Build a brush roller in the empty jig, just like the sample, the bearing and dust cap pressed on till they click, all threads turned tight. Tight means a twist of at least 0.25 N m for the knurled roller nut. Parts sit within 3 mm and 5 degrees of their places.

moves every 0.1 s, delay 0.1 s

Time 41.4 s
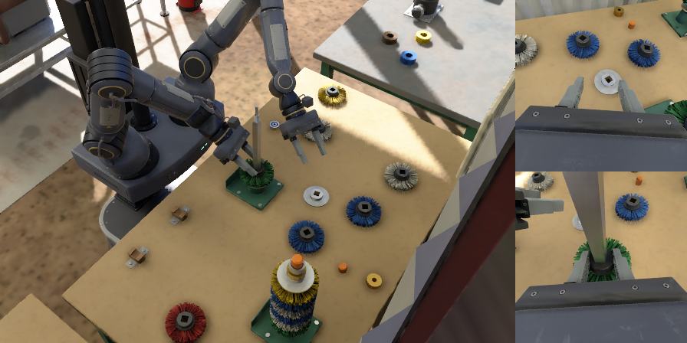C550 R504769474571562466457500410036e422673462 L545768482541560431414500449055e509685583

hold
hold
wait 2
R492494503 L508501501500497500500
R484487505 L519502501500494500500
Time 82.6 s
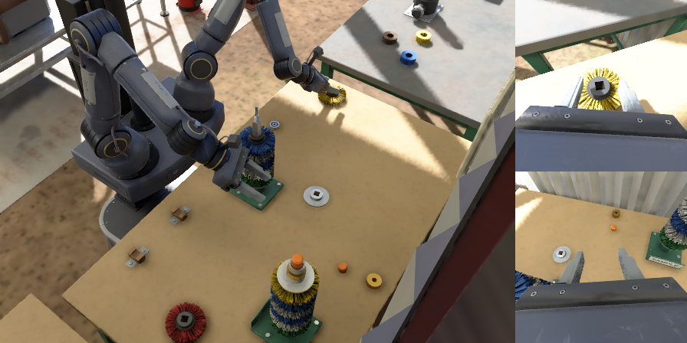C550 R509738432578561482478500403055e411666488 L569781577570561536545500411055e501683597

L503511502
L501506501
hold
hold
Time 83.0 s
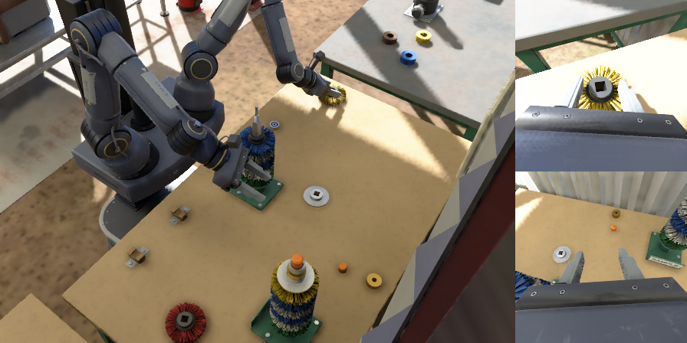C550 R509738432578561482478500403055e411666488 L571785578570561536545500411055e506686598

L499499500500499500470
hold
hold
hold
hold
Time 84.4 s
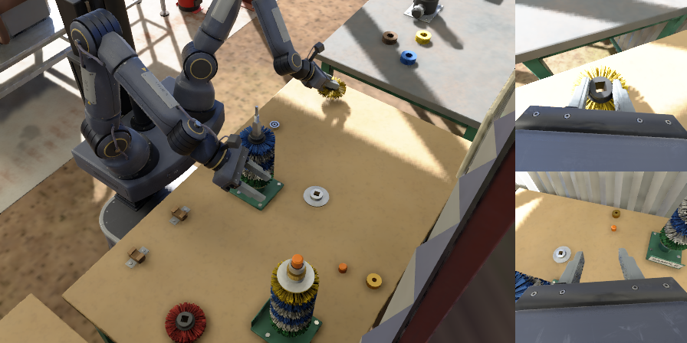C550 R509738432578561482478500403055e411666488 L568773574572561532541500409036e494678596

L477457464500514500500
L478458463500514500500
L477458462500515500500
L477458462500515500500
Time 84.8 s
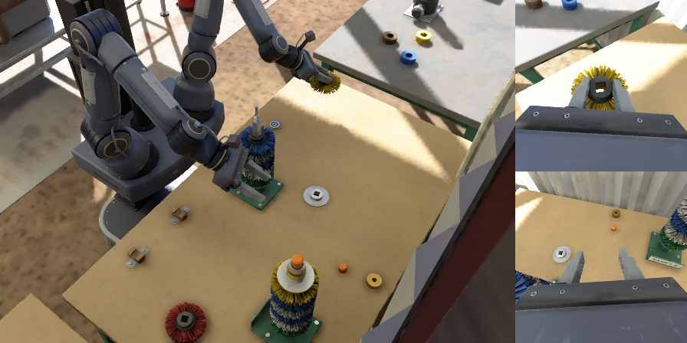C550 R508738432578561482478500403055e411666488 L559755559577561517522500402036e473670594

L476459462500515500500
L476459461500515500500e463499502
L476460461500515500500
L475461461500515500500
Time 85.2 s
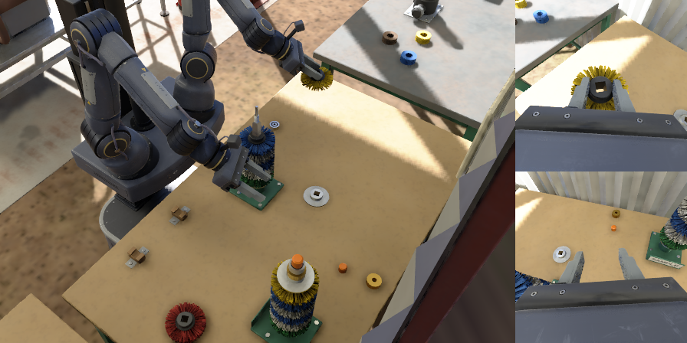C550 R509738432578561482478500403055e411666488 L549738543579561500500500400036e456668595

L474462460500516500500
L473462459500516500500
L473464459500516500500
L473465458500516500500
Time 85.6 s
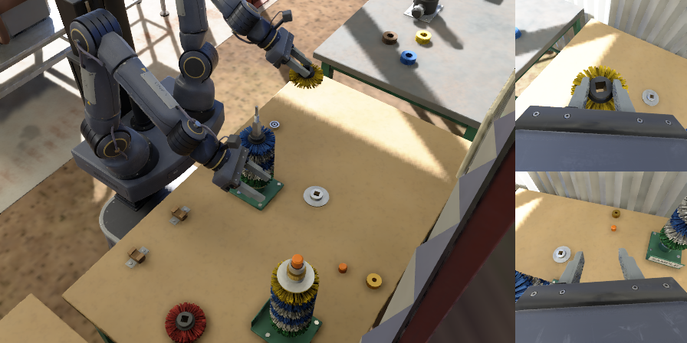C550 R508738432578561482478500403055e411666488 L539722526577561483478500402036e450670599

L471466456500516500500
L471468456500516500500
L470470455500516500500
L469473455500516500500
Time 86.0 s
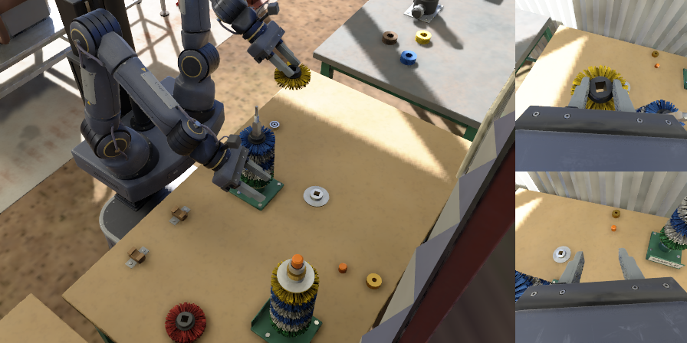C550 R508738432578561482478500403055e411666488 L527708508571561466456501410036e456670601

L468476453499517500500
L467480451499517500500
L468488453500516500500
L469493456500514500500
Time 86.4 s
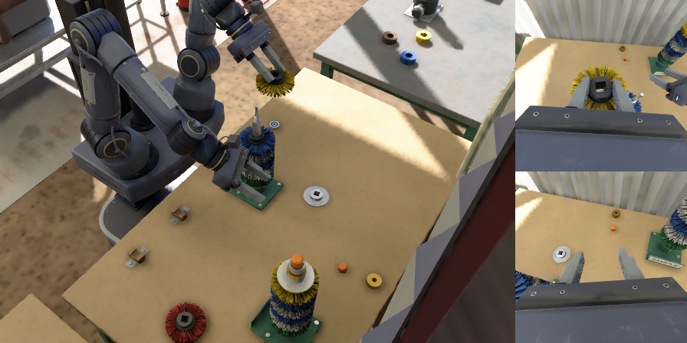C550 R508738432578561482478500403055e411666488 L514698489561562450436500423036e471670596

L476498467499511500500e534505476
L482500477499508500500e523504482
L492501490
L496500497
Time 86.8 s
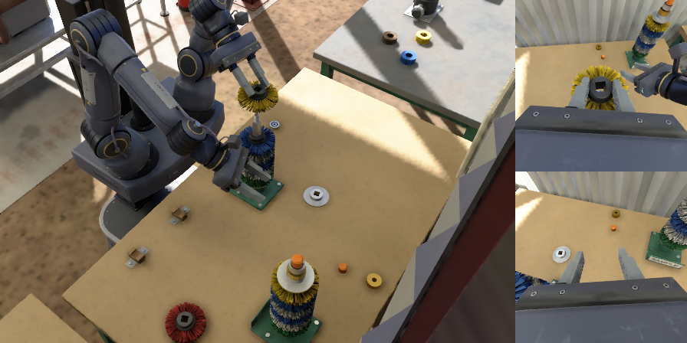C550 R508738432578561482478500403055e411666488 L504697474552562441425500434036e486671586

hold
hold
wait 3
L500500502
hold
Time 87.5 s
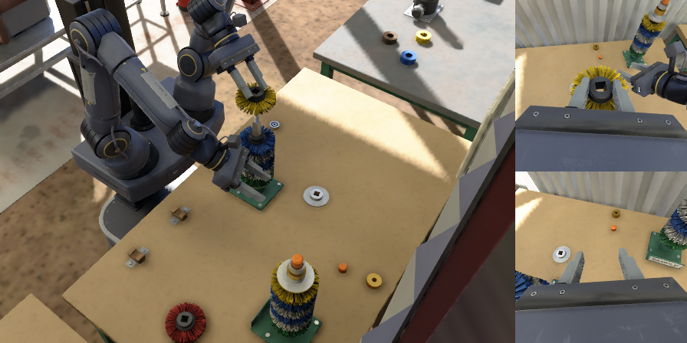C550 R508738432578561482478500403055e411666488 L503697473551562440424500435036e486671585

L499499501
hold
L499500500
L499508500
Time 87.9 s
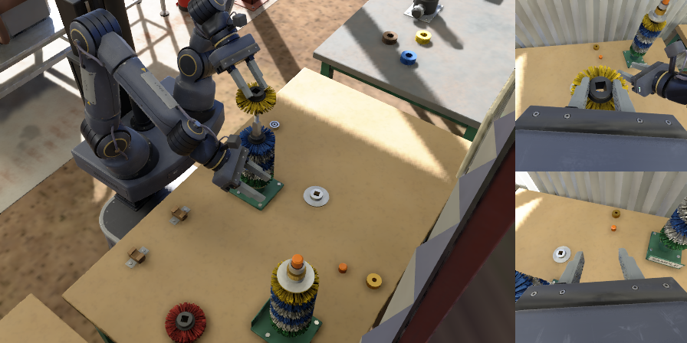C550 R508738432578561482478500403055e411666488 L503697473551562440424500435036e486671585

L500517500
L500526500
L500532500
L499529501
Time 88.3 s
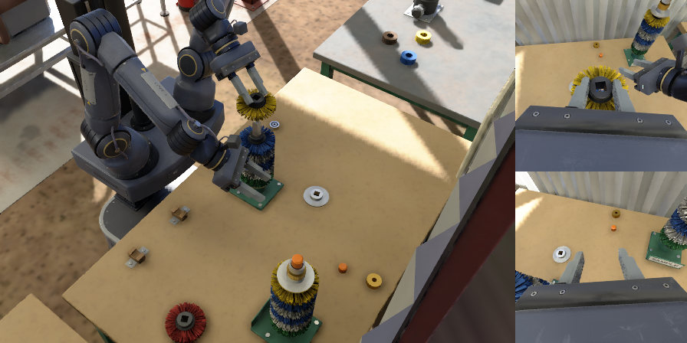C550 R508738432578561482478500403055e411666488 L504704473551561440424500435036e486671585

L499524501
L499520501
L499521500
L499523500
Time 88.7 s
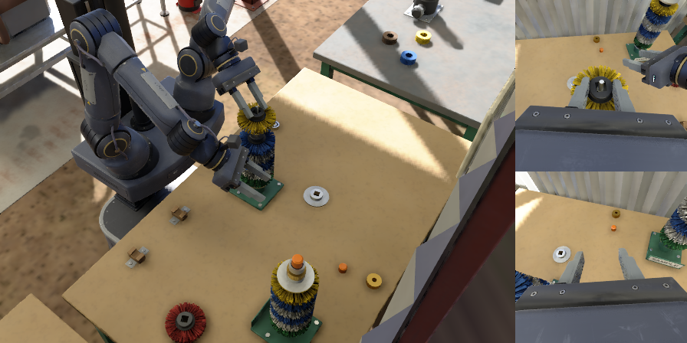C550 R508738432578561482478500403055e411666488 L504715473551561440424500435036e487671585

L499523501
L499519501
L499513501500500500519
L498507501
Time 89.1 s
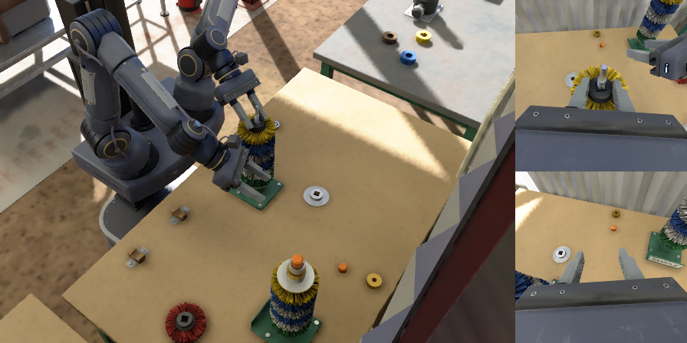C550 R508738432578561482478500403055e411666488 L504724473551561440424500435036e488672583

hold
L499500500
hold
hold
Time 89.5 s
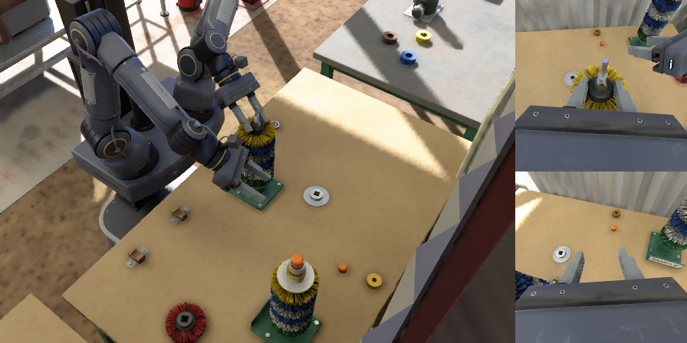C550 R508738432578561482478500403055e411666488 L504726473551561440424500435048e489672583

hold
hold
L495493506
L491487513
L492480522
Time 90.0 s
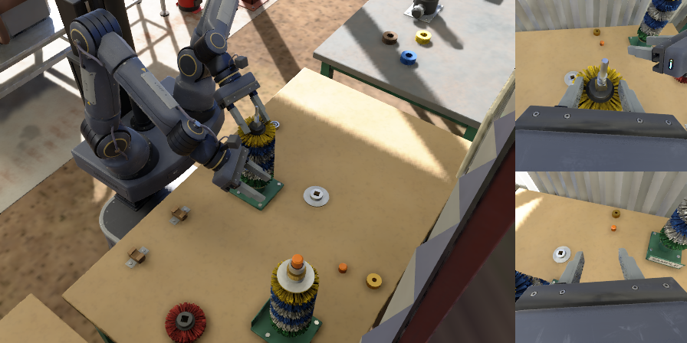C550 R509738432578561482478500403055e411666488 L503726474551562440424500435055e488672584

L500478528501502500500
L515480529501504500500
L530485528500505500500
L540497521499506500500
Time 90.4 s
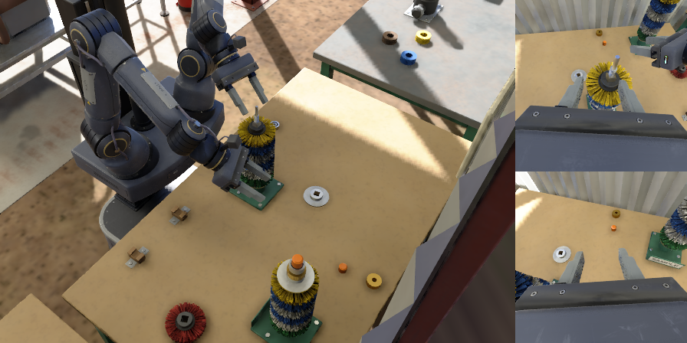C550 R508738432578561483478500403055e411666488 L504718484550562439422501437055e468669597

L541512514499508499500
L539528505499509499500
L534537497499509499500
L530543492500508500500
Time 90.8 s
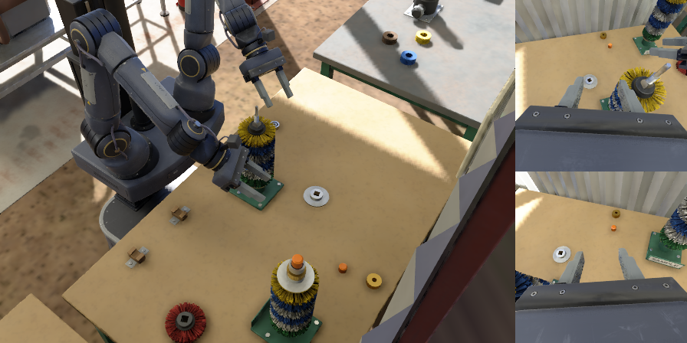C550 R508738432578561482478500403055e411666488 L521721490543561433416500445055e464670599

L526546489500507500500
L522547487499507499500
L520549485499507499500
L518547484499506499500
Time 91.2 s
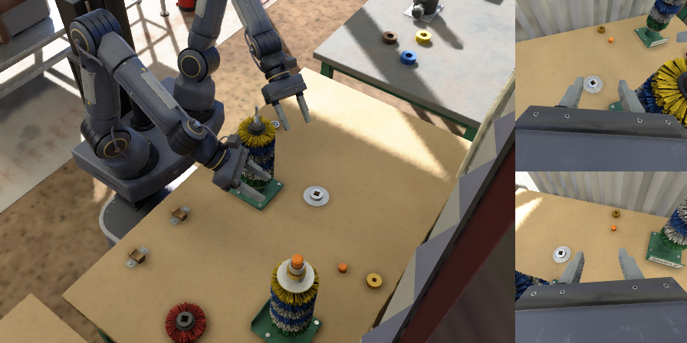C550 R508738432578561482478500403055e411666488 L532741485536560428411500455055e481671591

L516547483500506499500
L515548483500506500500
L515548482500506500500
L514546483499505500500
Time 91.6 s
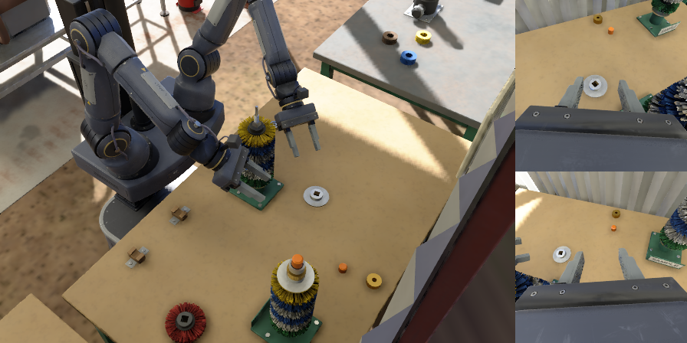C550 R508738432578561482478500403055e411666488 L540761478529559425407500463055e499677579

L511540484499505499500
L508530489
L505520493500502500500
L502509496
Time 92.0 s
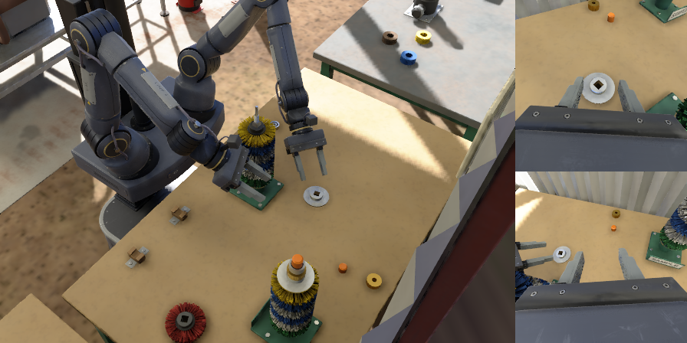C550 R509738432578561482478500403055e411666488 L545778471525559423405500470055e513686567

hold
hold
L498499500
hold
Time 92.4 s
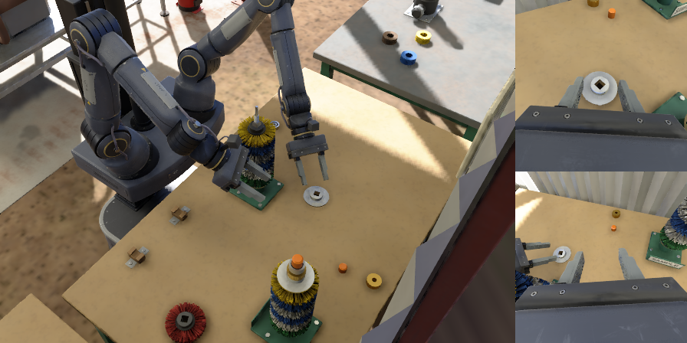C550 R508738432578561482478500403055e411666488 L546781470524559423404500471055e515689566

hold
L501505497
L502511493
L503516490
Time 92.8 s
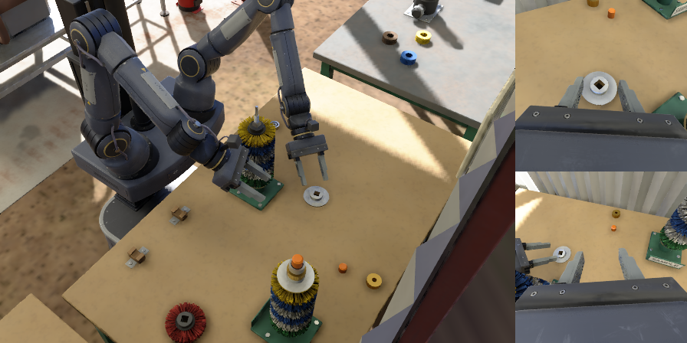C550 R508738432578561482478500403055e411666488 L546781470524559423404500471055e515689565

L503516490
L503514493
L502510496
L500506498
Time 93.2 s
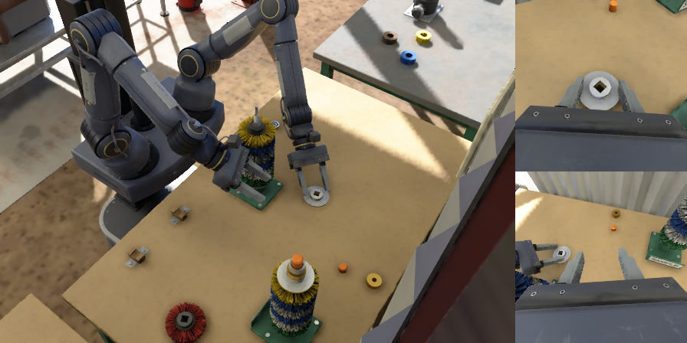C550 R508738432578561482478500403055e411666488 L547788466524559423404500471055e518693559

L499502499
hold
L499499501500500499470
hold
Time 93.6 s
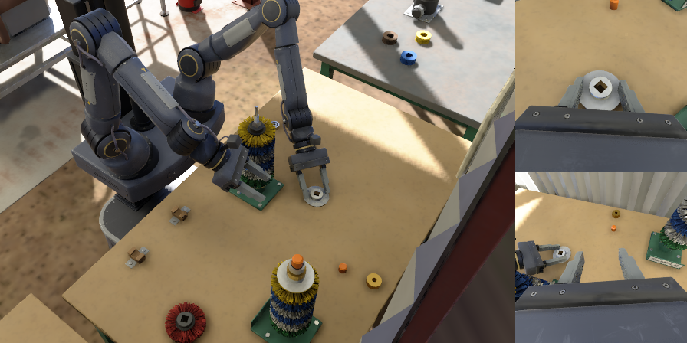C550 R508738432578561482478500403055e411666488 L547790465524559423404500471055e519694557

hold
hold
hold
hold
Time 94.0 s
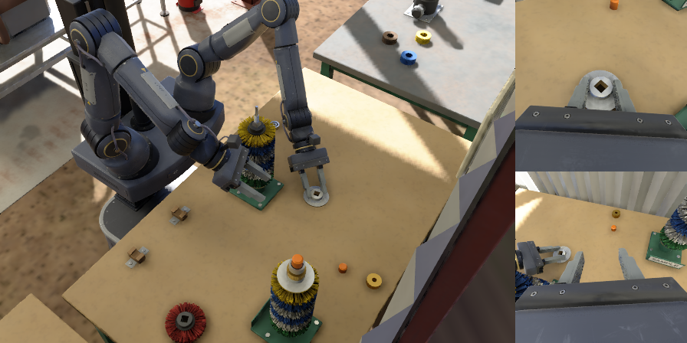C550 R508738432578561482478500403055e411666488 L547790466524559423404500471037e518693557

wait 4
L499499499
hold
hold
hold
L499489500
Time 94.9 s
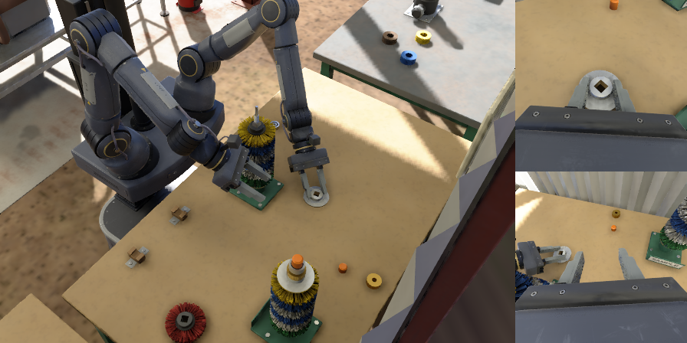C550 R508738432578561482478500403055e411666488 L547790465524559423404501471037e518693556

L499478500
L499464501500501500500
L497455501
L496447501499502500500
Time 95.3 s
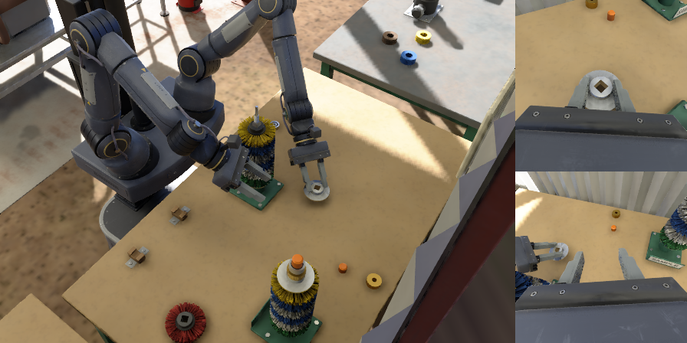C550 R508738432578561482478500403055e411666488 L547780465523559423404500471037e516690562

L495444500499503500500
L495442502499503500500
L492441501500504500500e499505533
L489443500499504500500e494499522
